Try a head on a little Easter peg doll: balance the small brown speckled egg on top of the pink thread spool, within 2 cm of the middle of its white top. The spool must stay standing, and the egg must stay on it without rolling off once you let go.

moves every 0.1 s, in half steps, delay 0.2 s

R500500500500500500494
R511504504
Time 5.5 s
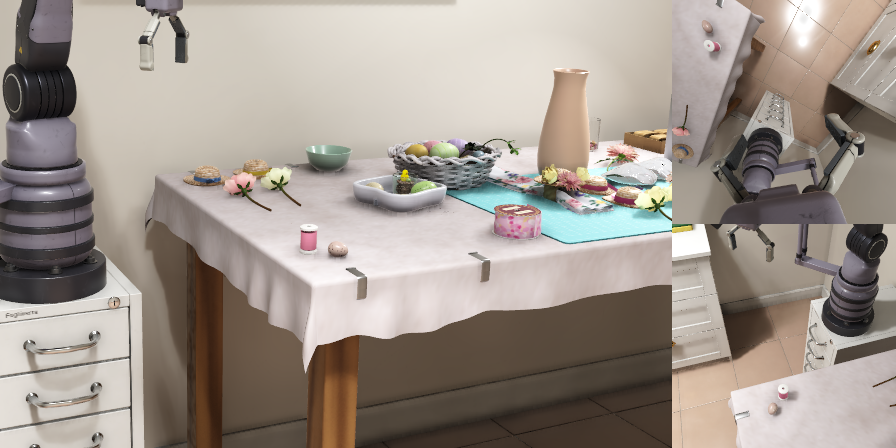C515 R442542612500600500468500405092

R531510511500498500489
R553520521500496500500
R572532529500496500492
R582542532500496500500
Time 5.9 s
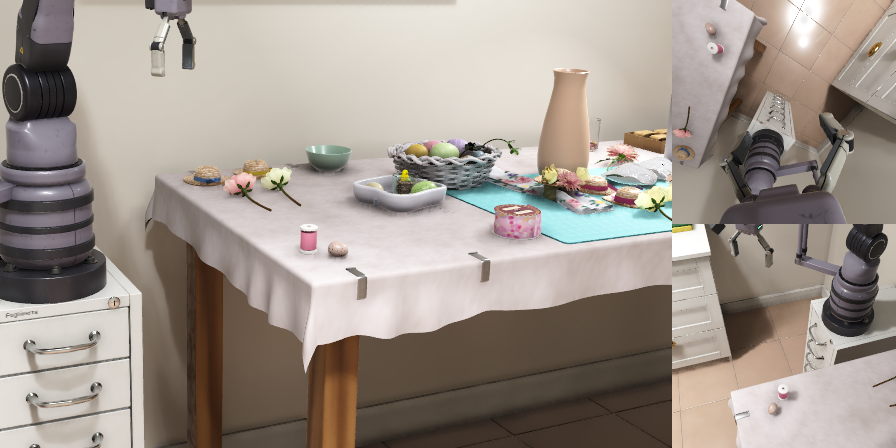C515 R448544615500600500469500405080

R581548534500494500491
R579554534500494500500
R578556531500496498491
R576560529500496498500
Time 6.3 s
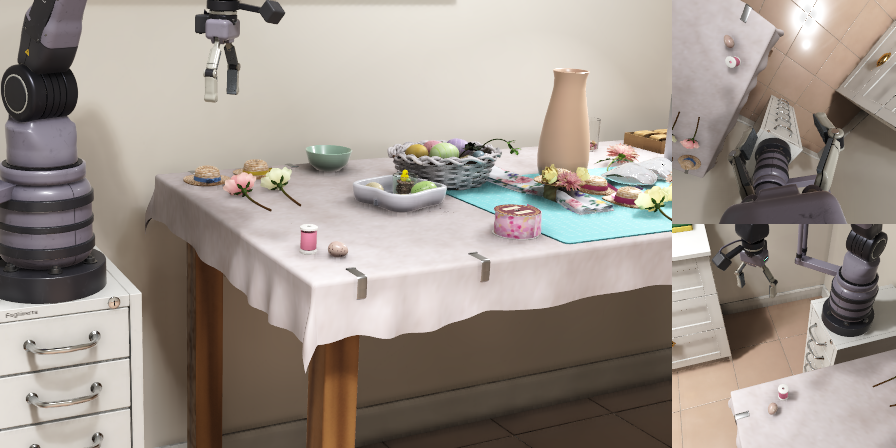C515 R465554621499600499473499404068

R572562529500494500492
R570566528
R569568526500496498492
R567570526502494498500
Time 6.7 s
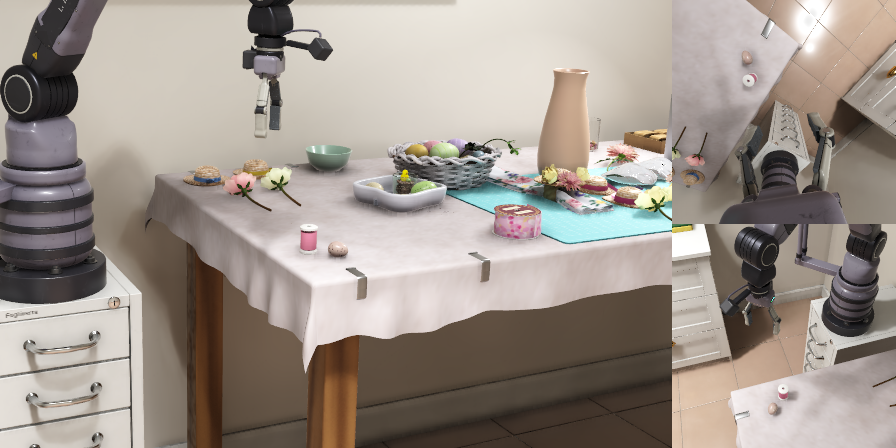C515 R481567627499600499476499403057

R565572525502494500496
R563576525500496500500
R559580524500496500500
R549574521500494498500
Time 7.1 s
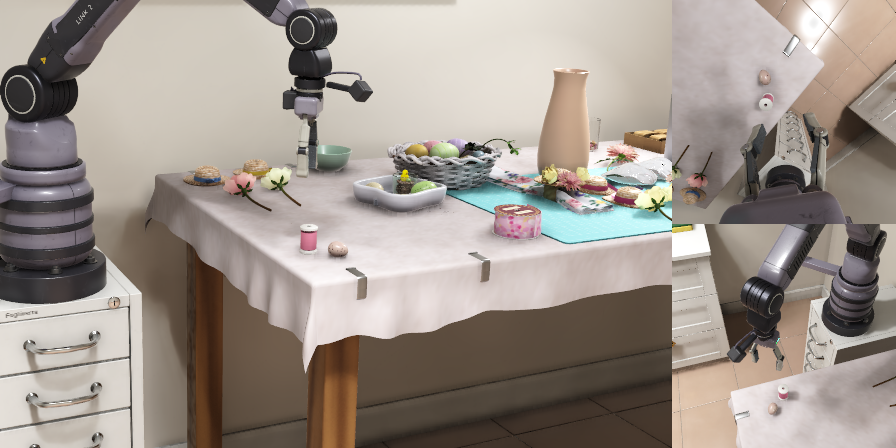C515 R495583632499600500479500402050

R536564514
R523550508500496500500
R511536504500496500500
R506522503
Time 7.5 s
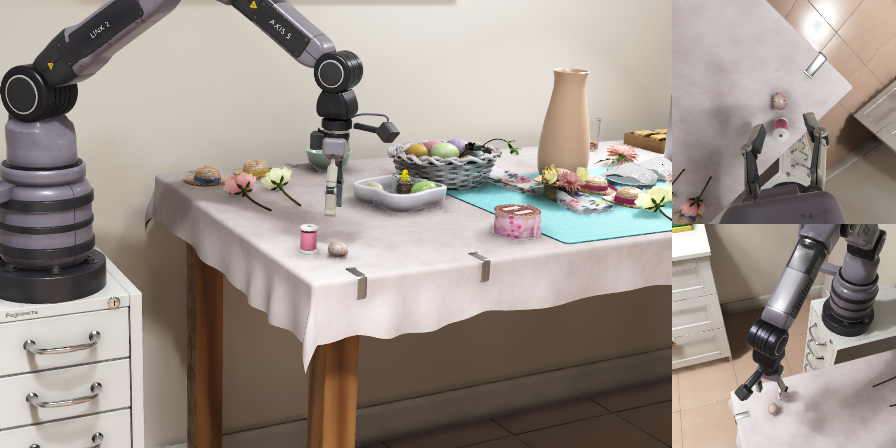C515 R503596635499600500483500402050

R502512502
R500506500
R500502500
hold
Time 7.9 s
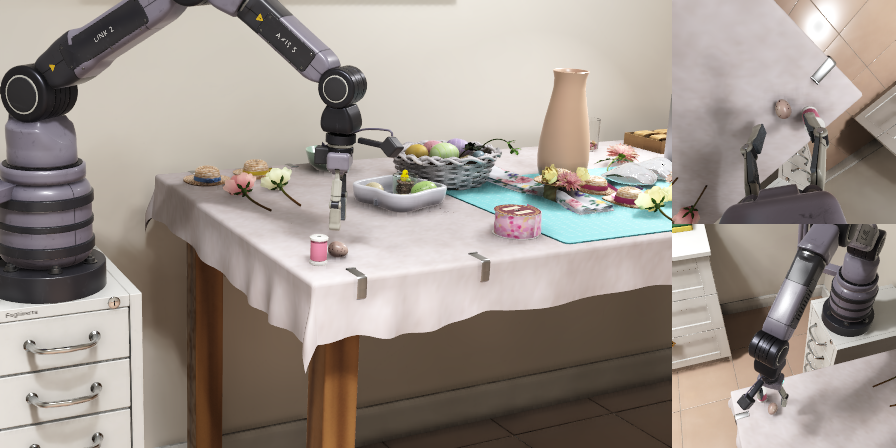C515 R504600636500600500484500401050

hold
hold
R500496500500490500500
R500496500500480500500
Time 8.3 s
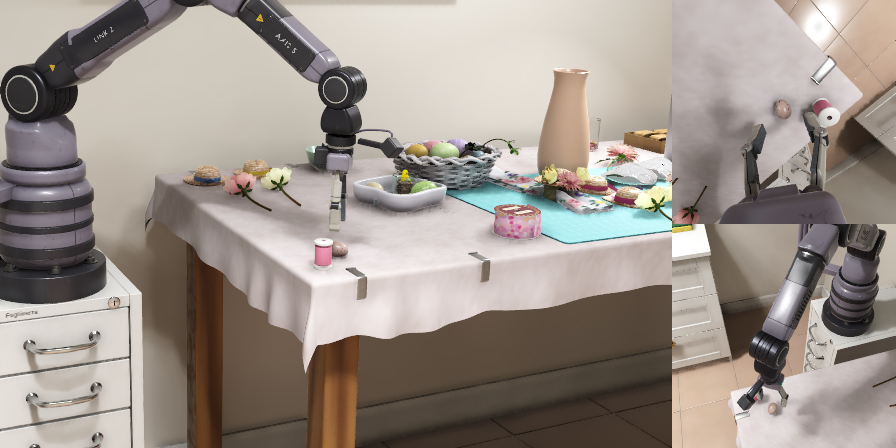C515 R504600636500600500484500401050

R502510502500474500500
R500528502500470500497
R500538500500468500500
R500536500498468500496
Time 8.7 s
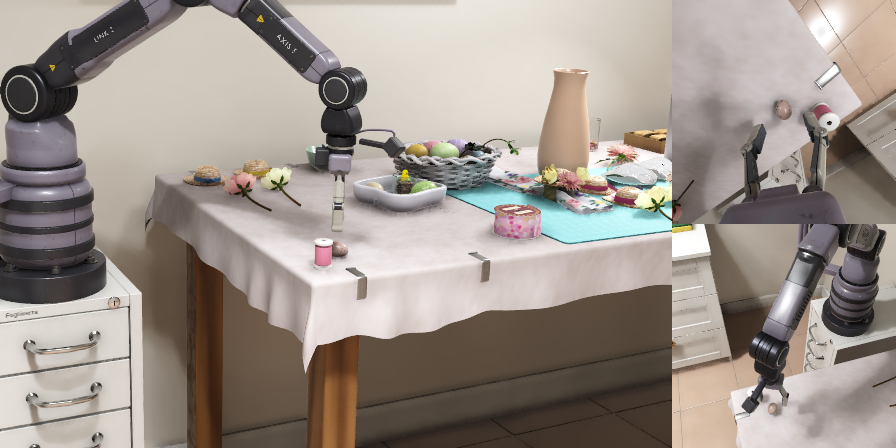C515 R504602636500600500501500400050

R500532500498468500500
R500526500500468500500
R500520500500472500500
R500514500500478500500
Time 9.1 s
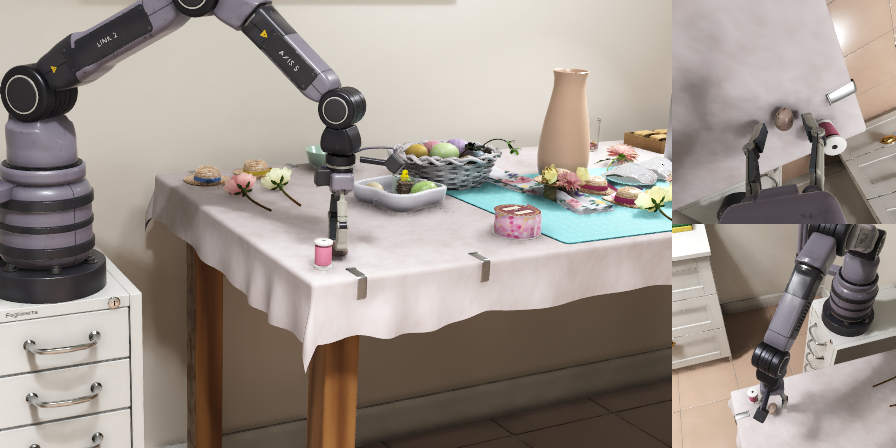C515 R504609636500600500525500403046

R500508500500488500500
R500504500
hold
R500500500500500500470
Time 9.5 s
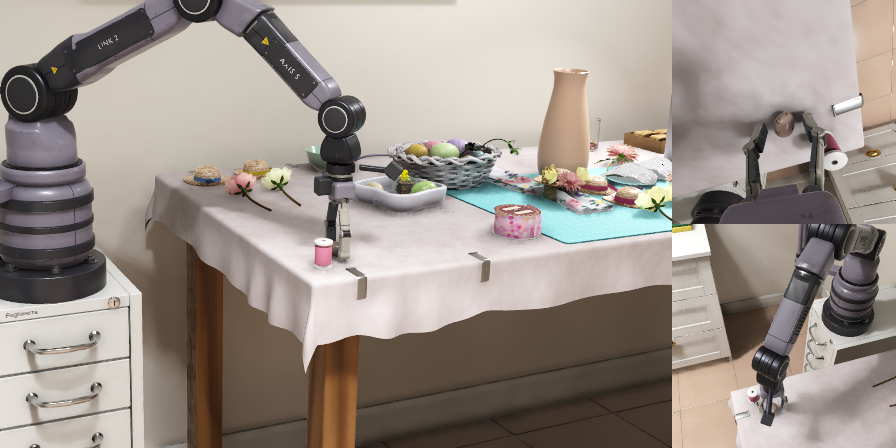C515 R504611636500600500535500406046

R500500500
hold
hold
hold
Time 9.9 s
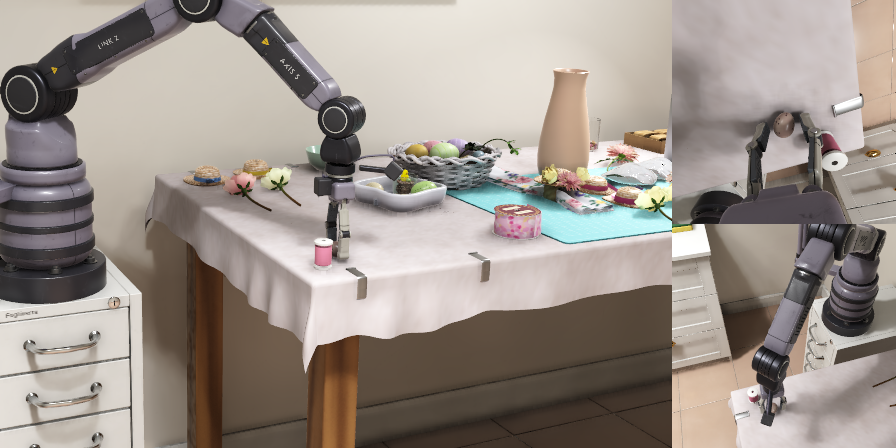C515 R504611636500600500535500406032

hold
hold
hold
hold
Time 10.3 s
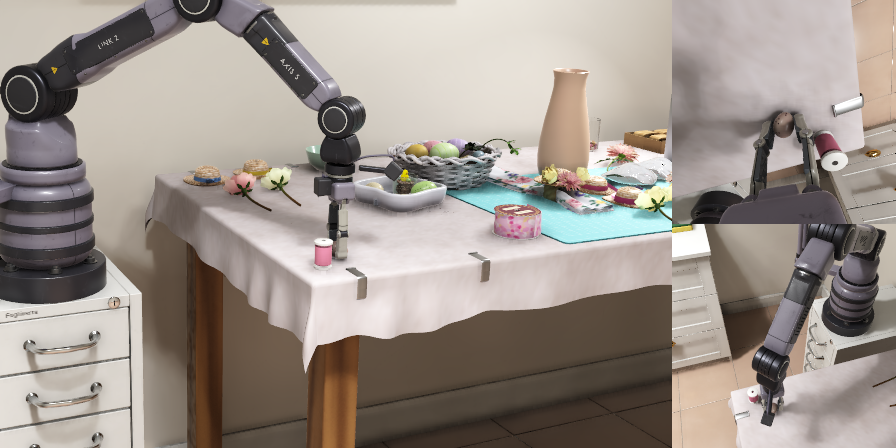C515 R504611636500600500535500406025

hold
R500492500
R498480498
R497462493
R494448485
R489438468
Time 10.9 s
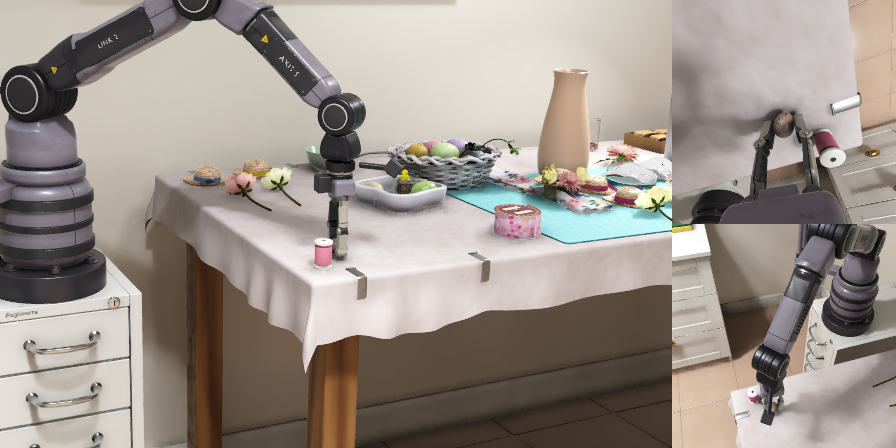C515 R504608636500600500535500406025

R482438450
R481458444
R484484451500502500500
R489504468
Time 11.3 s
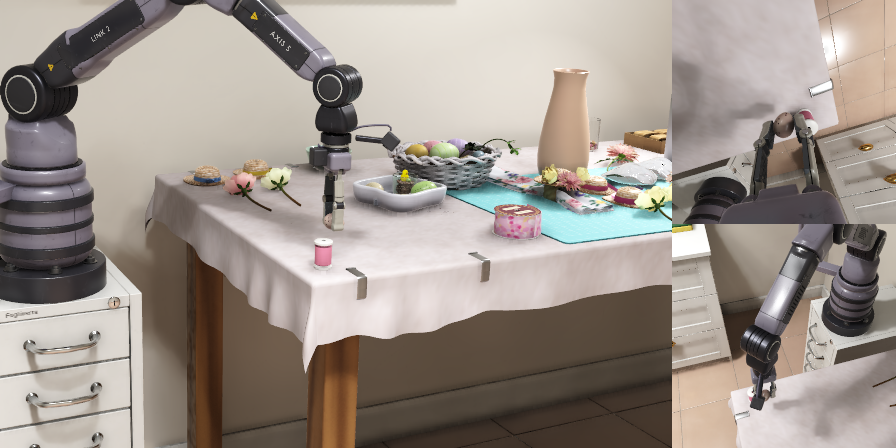C515 R501596628500600500535500406025

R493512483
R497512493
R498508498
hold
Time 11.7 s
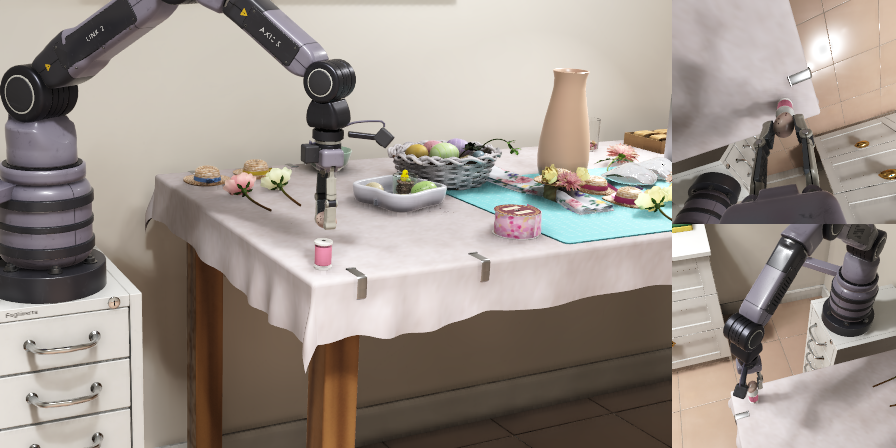C515 R499596622500600500534500406025

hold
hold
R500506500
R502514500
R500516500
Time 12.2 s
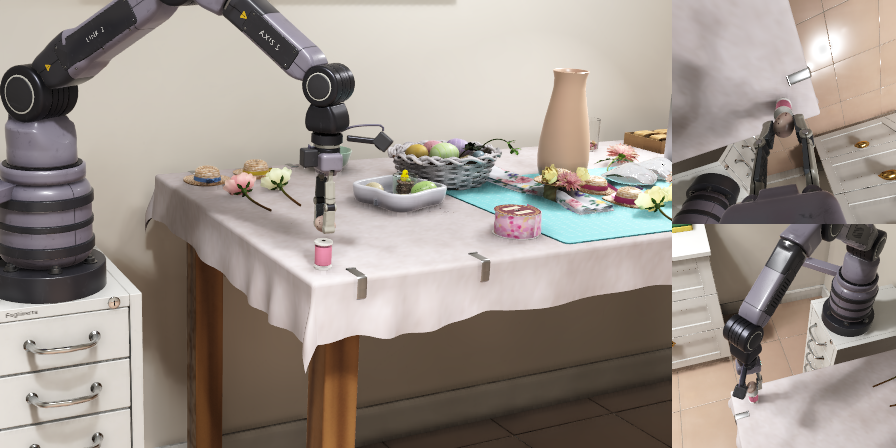C515 R499597622500600500534500406025

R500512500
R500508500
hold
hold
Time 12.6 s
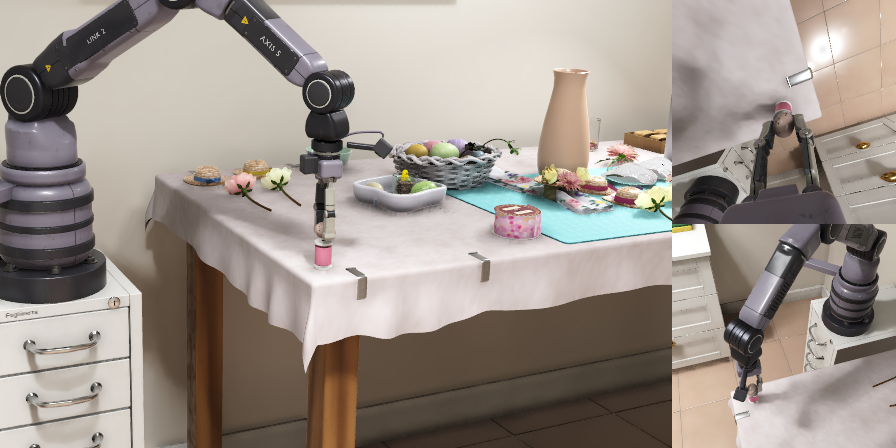C515 R499600622500600500534500406025

hold
R500500500500500500517
hold
hold
hold
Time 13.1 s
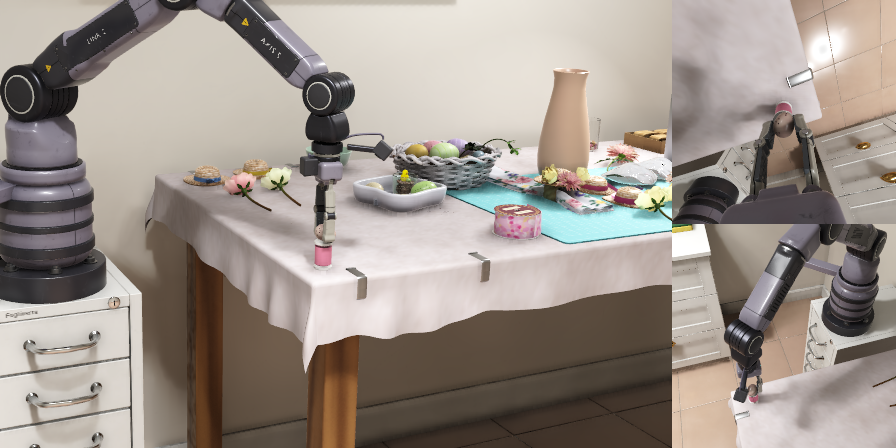C515 R499600622500600500534500406027

hold
hold
R500494500500500500505
R500480500
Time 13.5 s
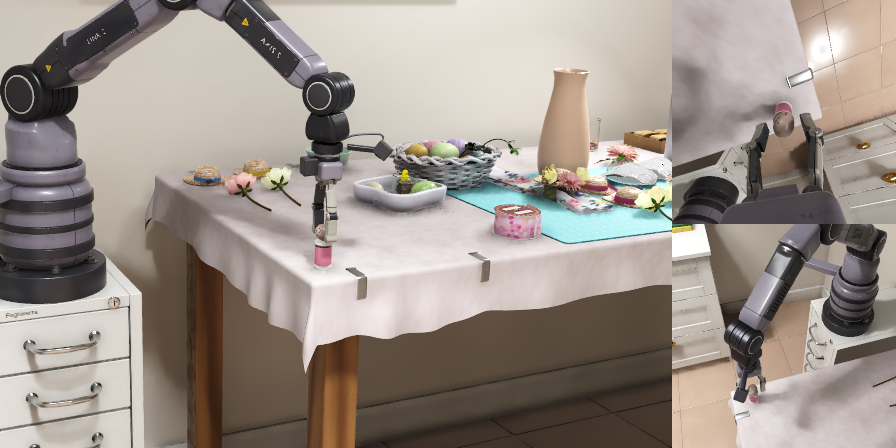C515 R499600622500600500534500406042

R498460502500500500509
R495436503
R491424505500500500505
R489424506
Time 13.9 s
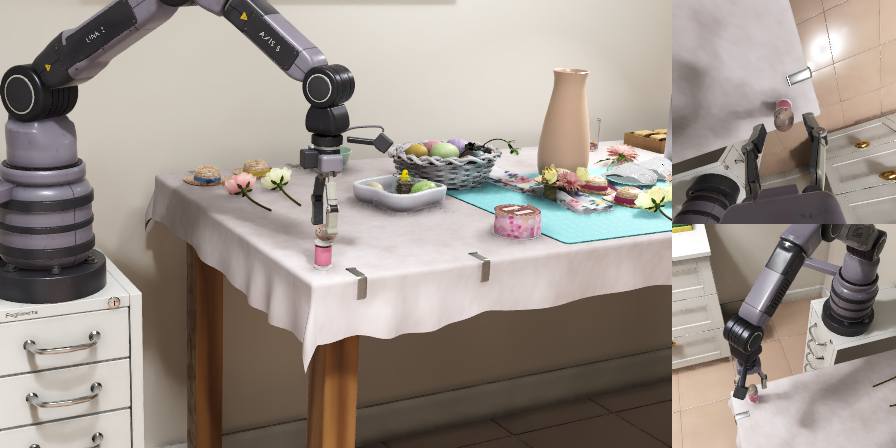C515 R499594622500600500534500406051

R487438506500500500506
R489458506
R493476503
R498490502
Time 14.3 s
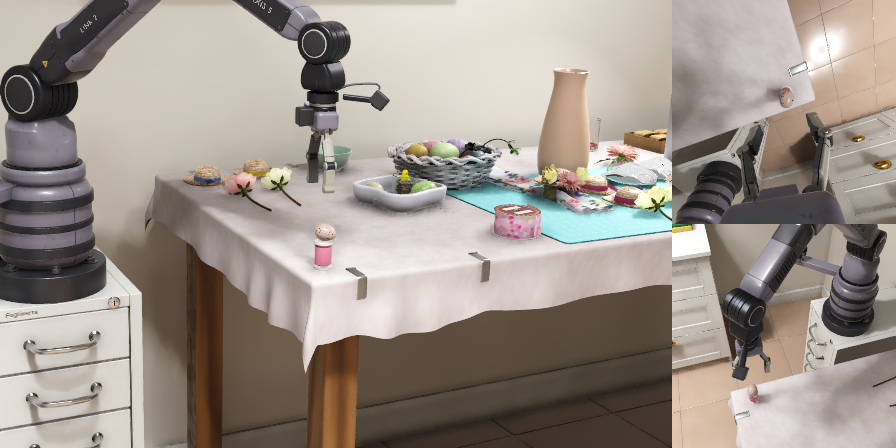C515 R496580623500600499534499406060

hold
hold
hold
hold
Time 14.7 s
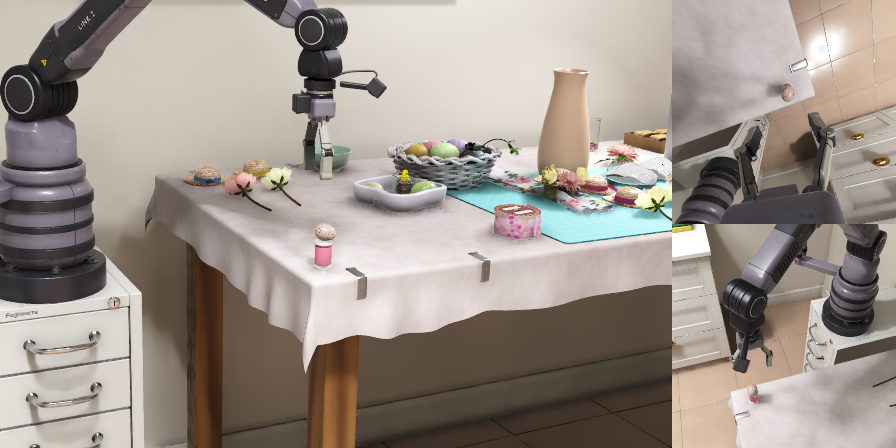C515 R496578624500600499534500406060

hold
hold
hold
hold
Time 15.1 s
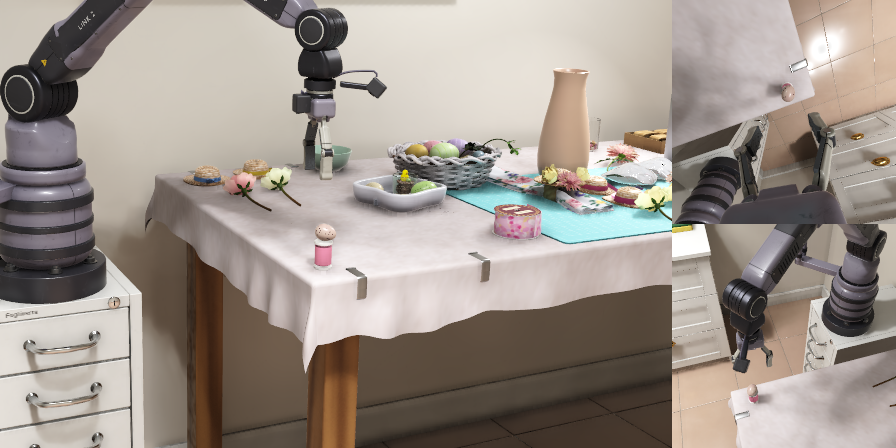C515 R496578624500600499534500406060

hold
hold
hold
hold
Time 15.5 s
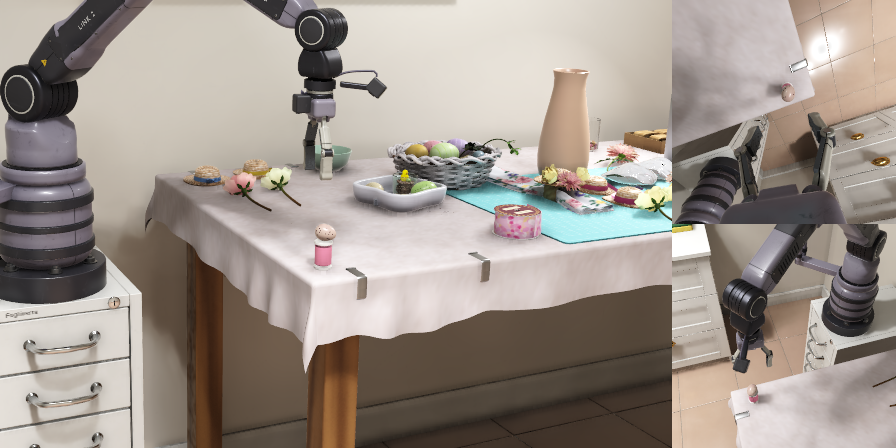C515 R496578624500600499534500406060

done
